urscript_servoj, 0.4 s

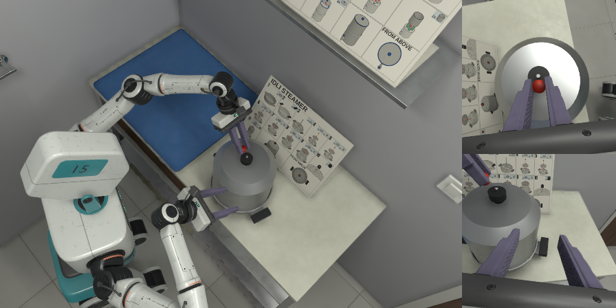R joints 124 50 -83 134 -105 87 79, 461 -145 1142, 82 10 -57, 12 -99 0, 64. L joints 119 11 -92 48 -56 87 -30, 583 6 1154, 15 -45 -88, -95 -32 0, 20. Torso joints 289. Base. Camera 198 -564 2394, 24 40 -88, 91 -41 6
servoj([2.1724, 0.8689, -1.4414, 2.3324, -1.8254, 1.5251, 1.3723]) # right
rq_move(127) # right
servoj([2.0828, 0.2002, -1.6055, 0.8317, -0.9772, 1.5234, -0.5153]) # left
rq_move(215) # left
set_torso([0.289])
set_base([0.000, 0.000, 0.0000])

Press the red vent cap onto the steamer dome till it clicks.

servoj([2.1717, 0.8712, -1.4415, 2.3328, -1.8257, 1.5239, 1.3711]) # right
servoj([2.0757, 0.1612, -1.6053, 0.7874, -0.9803, 1.5233, -0.5226]) # left
rq_move(255) # left
